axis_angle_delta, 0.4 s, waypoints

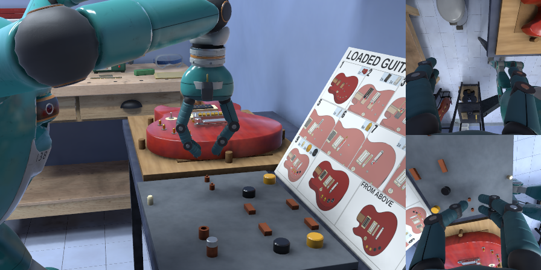R 478 -277 949, -2 1 -100, -100 9 2, 18, tips 0 -18 145, 12 17 146, -12 16 146. L 341 417 1026, 1 0 -100, 0 -100 0, 126, tips 0 75 145, 12 -74 147, -12 -74 147. Base. Camera 366 -1059 1209, 13 95 -29, 99 -13 0

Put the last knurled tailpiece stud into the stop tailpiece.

right position: -1.3 -14.6 -1.8; rotation: -0.02 0.00 1.00 27.9; gripper: 1.8; thumb: 0.0 0.0 0.0; index: 0.0 0.0 0.0; middle: 0.0 0.0 0.0
left position: 0.0 0.0 0.0; rotation: 0.97 0.24 -0.05 0.1
